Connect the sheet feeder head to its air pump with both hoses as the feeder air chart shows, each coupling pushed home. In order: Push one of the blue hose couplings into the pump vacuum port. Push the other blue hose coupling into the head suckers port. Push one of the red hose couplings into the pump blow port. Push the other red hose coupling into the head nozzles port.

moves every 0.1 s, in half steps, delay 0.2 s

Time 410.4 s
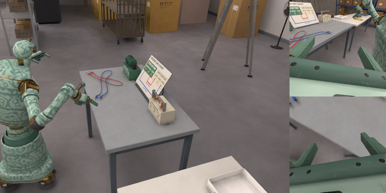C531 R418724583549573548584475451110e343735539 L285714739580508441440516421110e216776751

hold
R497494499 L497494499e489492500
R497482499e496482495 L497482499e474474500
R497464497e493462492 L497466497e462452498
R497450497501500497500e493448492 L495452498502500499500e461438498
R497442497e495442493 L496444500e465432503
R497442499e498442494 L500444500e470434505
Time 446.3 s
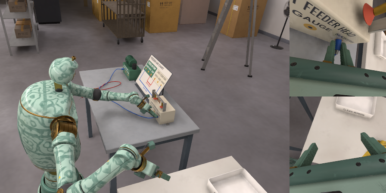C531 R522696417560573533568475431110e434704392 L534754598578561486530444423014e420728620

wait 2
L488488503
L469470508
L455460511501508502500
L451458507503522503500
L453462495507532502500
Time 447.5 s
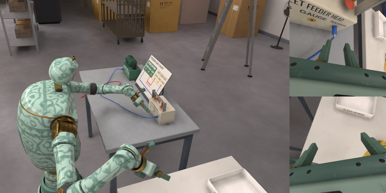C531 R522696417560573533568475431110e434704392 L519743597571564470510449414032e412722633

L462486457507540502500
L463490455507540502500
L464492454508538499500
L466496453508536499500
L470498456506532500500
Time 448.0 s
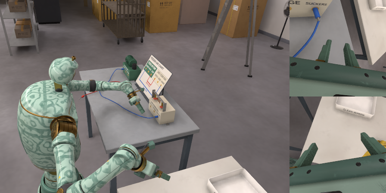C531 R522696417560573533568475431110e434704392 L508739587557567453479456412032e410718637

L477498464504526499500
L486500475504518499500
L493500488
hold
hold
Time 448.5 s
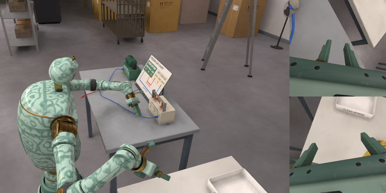C531 R522696417560573533568475431110e434704392 L502739577545570444457462418032e412716636

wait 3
L500498500
hold
hold
L499498498
hold
hold
B500504501
B501510502
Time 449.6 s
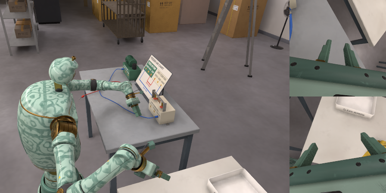C531 R522696417560573533568475431110e434704392 L502738577544570444457462418032e412716636

B502518503
B503526504
B503534506
B504541507
B505548508
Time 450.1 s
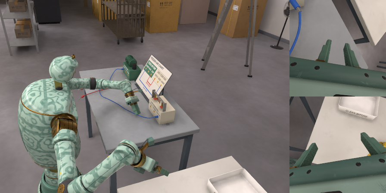C531 R521696425560573533569475432110e433704399 L499738584545570444457462418032e410716643

B505554509
B505559511
B506564512
B507567512
L499500503 B507570512
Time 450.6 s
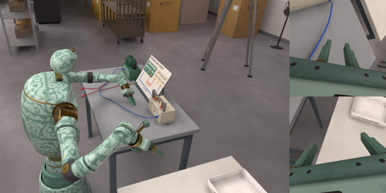C531 R517696455559573535571475434110e430704425 L490739613547570446460462417032e399716669

B507573513
B507575513
B507575513
B506574513
B506573513
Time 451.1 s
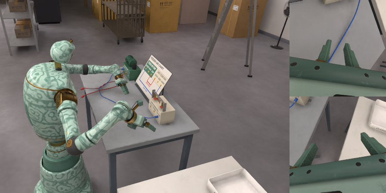C531 R509696497557573538574475437110e424704464 L475738654549570448464462415032e381716705

B507571512
B507568512
B506564511
B505559510
B505554510
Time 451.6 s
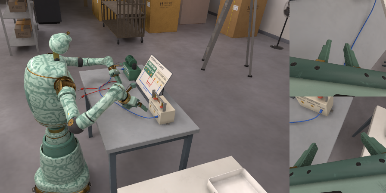C531 R499696540555573540576475441110e415704502 L458739695551570450468462413032e362716742

B505548509
B504542507
B503535506
B503527505
B502519503
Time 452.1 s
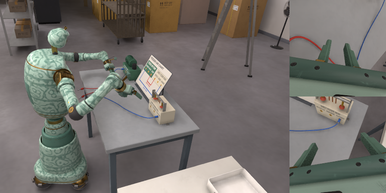C531 R491696570554573542578475443110e408704530 L445739724553570452470462412032e347716767

B501511502
hold
hold
hold
hold
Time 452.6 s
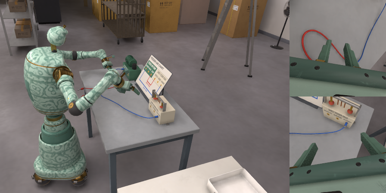C531 R488696580554573543579475444110e406704539 L440739733554570452471462412032e342716776

hold
L487498490502510499500
L477498479504520499500
L467500472506528498500
L461500466508534499500
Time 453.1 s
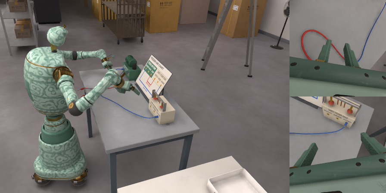C531 R488696579554573543579475444110e406704539 L439738732552570452469463413032e342716776

L460500464508538499500
L460500464507540497500
L459500467507540497500
L460500469507538497500
L461500468506538498500
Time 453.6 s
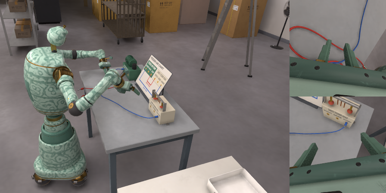C531 R488696579554573543579475444110e406704539 L430739724538573443443469424032e342714776

L461502466505540496500
L461502468507540495500
L462502470507538495500
L463502472505538496500
L463502472505540496500
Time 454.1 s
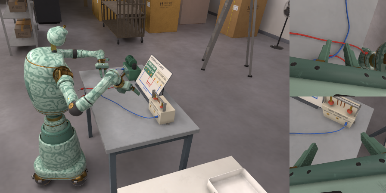C531 R488696579554573543579475444110e406704539 L420739715519576438419476446032e343712777

L463502472504540494500
L463504472504538494500
L463504472504538494500
L463504472504538494500
L464504474504540494500
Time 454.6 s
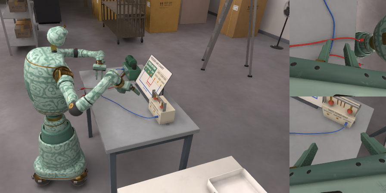C531 R488696579554573543579475444110e406704539 L410741708501578438404483476032e346709776

L464506474504540494500
L464506474503538492500
L464506474503538492500
L464508475502538493500
L464508474502540493500
